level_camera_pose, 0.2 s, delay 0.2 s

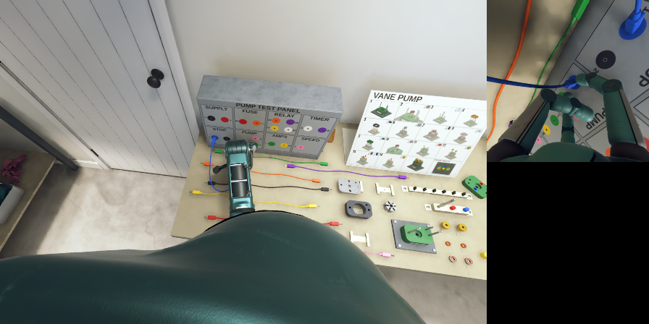R -4 771 495, 8 62 78, 6 -78 62, 35, tips 0 29 106, 21 12 153, -20 12 153. Base. Head 18 61. Camera 1688, 0 87 49, 100 0 0
R499693374508562578506422562035t500500500i500500500m500500500 B500500500 E500500

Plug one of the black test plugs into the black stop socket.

R506689367522562575517422560034 E499500
